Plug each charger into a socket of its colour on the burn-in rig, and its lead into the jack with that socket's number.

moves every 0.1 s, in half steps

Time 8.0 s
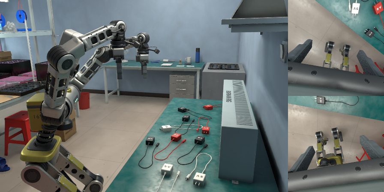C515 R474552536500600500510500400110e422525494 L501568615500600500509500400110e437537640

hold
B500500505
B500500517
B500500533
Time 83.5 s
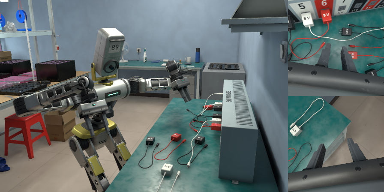C515 R455599479531584455418500443054e370577508 L562599583539584462431500428026e556591663

B500500445
B500500440
B500500435
R498500500 B500500430
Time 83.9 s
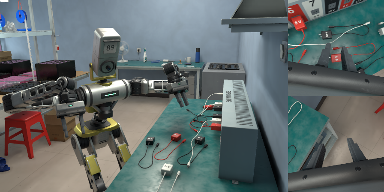C515 R429599478523584451409500459054e351577522 L553599560532584456419500442026e561591640

L500500498 B500500426
B500500423
B500500421
B500500419
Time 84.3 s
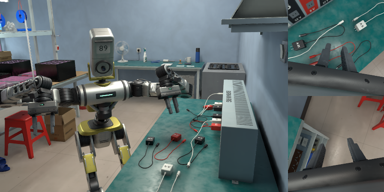C515 R396599483511584447402500481054e330577544 L535599534521584450407500462026e562591610

B500500418
B500500417
B500500418
B500500419
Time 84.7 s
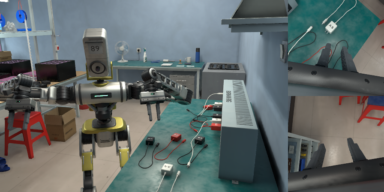C515 R362599497497584446400500506054e314577573 L510599511508584446401500486026e554591578

B500500421
B500500424
B500500428
B500500432
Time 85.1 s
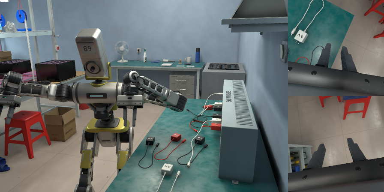C515 R335599517484584448404500529054e305577602 L482599497495584446400500510026e541591551

B500500437
B500500443
B500500449
R500500498 B500500455
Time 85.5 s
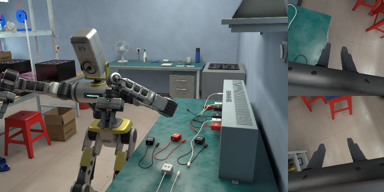C515 R318599536475584452411500546054e304577625 L459599490485584448404500527026e527591534

L502500502 B500500461
R502500498 B500500469
L502500500 B500500477
B500500484
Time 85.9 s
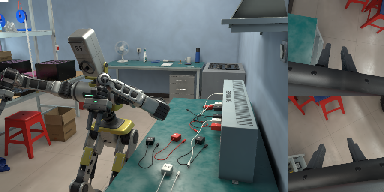C515 R310599548471584454416500554054e305577638 L446599489480584449407500537026e518591525

R500500498 L502500500 B500500492
B497500501
B490500512
B480500523
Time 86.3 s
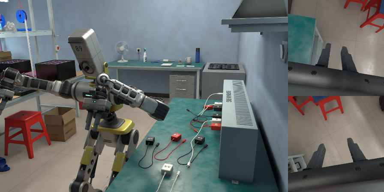C515 R311599549471584454416500554054e306577639 L447599490480584449407500537026e519591527

R502498502 L502498502 B470499533
B461498543
R502498500 L502498502 B453498553
B446497561
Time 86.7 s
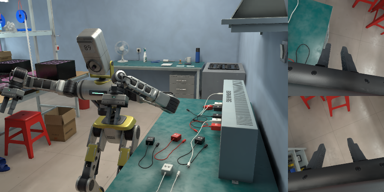C515 R326599549477584451410500543054e310576638 L469599508487584447403500525026e535591554

L504500500 B440496567
R500500502 B436496571
B434496574
R502500500 B433495576
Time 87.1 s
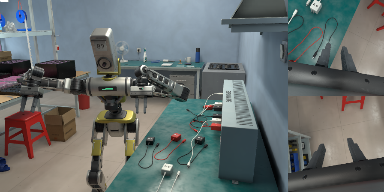C515 R352599555487584447403500523054e317576637 L501599545498584445400500503026e556591604

B433495576
B435495574
B439496570
L498500500 B443497564
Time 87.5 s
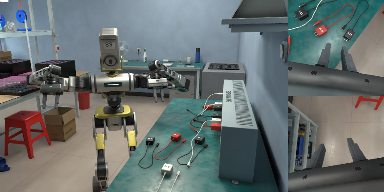C515 R375599564498584446400500503054e324576638 L522599584509584446401500483026e564591659

B449497557
R498500500 B457498549
B466498539
L500502496 B475499529
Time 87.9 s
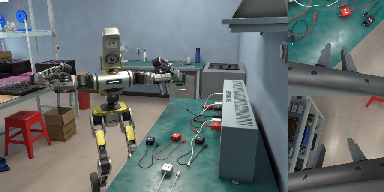C515 R391599575507584446401500487054e329576640 L533599620518584448405500467026e563591697

R498502498 B484500518
B494500508
R498502498 L498500496 B505500510
L498500496 B517501523
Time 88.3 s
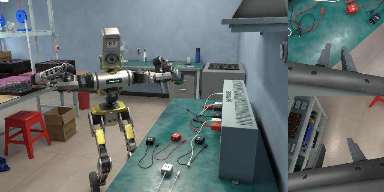C515 R396599578510584447402500481054e331577638 L535599629521584449407500462026e562591705

R504500498 B528501540
L506504500 B537502554
L502502500 B542503563
L502500502 B545503567
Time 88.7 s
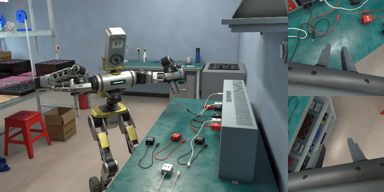C515 R425599560518584449406500467054e351577610 L555599632528584453414500449026e569591711

R502500500 B544502566
L500500500 B540502560
B533502550
B524501536
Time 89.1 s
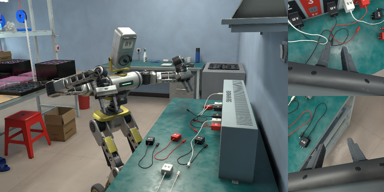C515 R462599545527584453413500450054e380576581 L576599640536584459425500434026e576591720

B513501520
R494498502 L496498498
R494498502
hold
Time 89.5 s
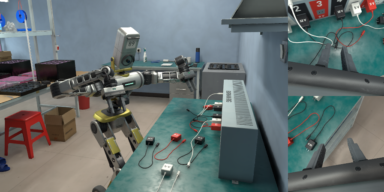C515 R469599543529584454415500447054e386577576 L580599642538584460427500431026e578591722

hold
hold
hold
L498480494500508500494
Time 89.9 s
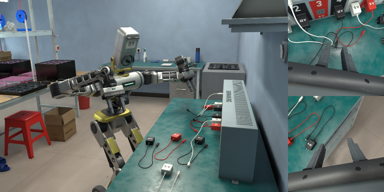C515 R469599543529584454415500447054e385577576 L580599642538584461427500431026e577591722

L495464486502520502500
L491476472504546502500
L487502462506570502500
L487520465508582504500
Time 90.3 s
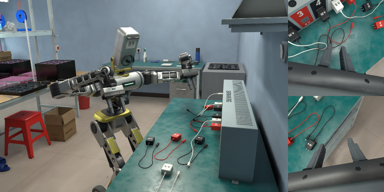C515 R469599543529584454415500447054e385577576 L578595635518586452406500466020e578590719

L487528475508586502500
L489532484508586500500
L490532488508588498500
L492532490508588498500
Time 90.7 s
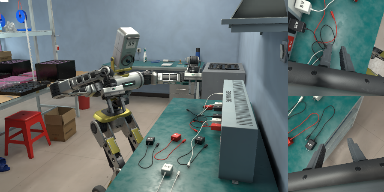C515 R469599543529584454415500447054e385577576 L576602632486589457405500530020e578594715

L494530494508588496500
L496530498506588494500e497490464
L498530498504586492500e499470466
Re502504498 L502528500504586492500e495458466
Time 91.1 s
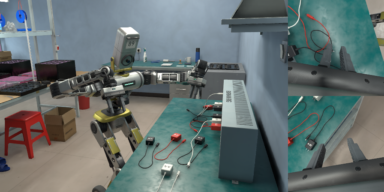C515 R469599543529584454415500447054e385577576 L575608631469591474436500577020e577592707

Re504502498 L504528500504588492500e493454462
L506528500502588490500e489450464
L508532502500586490500e490460460
L510532500498586492500e488472460
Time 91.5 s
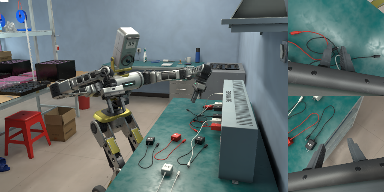C515 R469599543529584454415500447054e386577576 L576615631466594502505500600020e575583698

L512534500498588492500e485474461
L516536501496588490500e487482467
L518538499496584492500
L520542497496574494500
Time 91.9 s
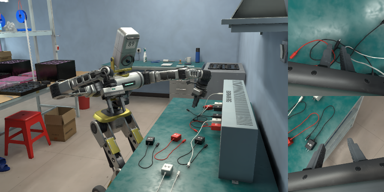C515 R469599543529584454415500447054e386577576 L580624631478596518563500577020e572580690

L522544495496560496500
L522544495496536498500
L518538497
L512524498
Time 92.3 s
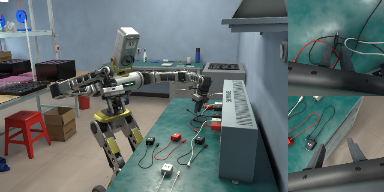C515 R469599543529584454415500447054e386577576 L584632630484597520579500561020e572584688

hold
hold
hold
hold
L485512515
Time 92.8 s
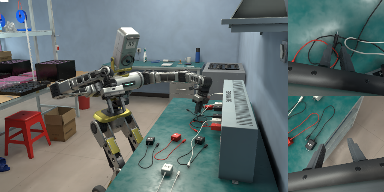C515 R469599543529584454415500447054e386577576 L584633630484597520579500562020e572584688

L473526531
L473542535e516510545
L477550527e511512536
Re498496502 L483548517e507522522
